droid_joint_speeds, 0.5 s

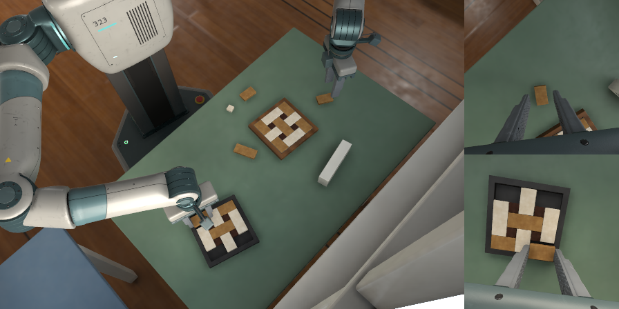R joints 91 27 -101 99 -91 80 -103, 602 -101 42, 0 0 -100, -9 -100 0, 48. L joints 105 75 -113 118 89 -80 -68, 485 448 74, 1 0 -100, 94 -34 1, 45. Torso joints 610. Base. Camera 951 -109 1096, -40 16 -90, 54 84 -8

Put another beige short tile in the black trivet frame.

[-0.01, 0.00, 0.00, -0.01, -0.01, -0.01, -0.01, 0.67, 0.00, 0.00, 0.00, 0.00, 0.00, 0.00, 0.00, 0.65, 0.000, 0.000, 0.000, 0.000]
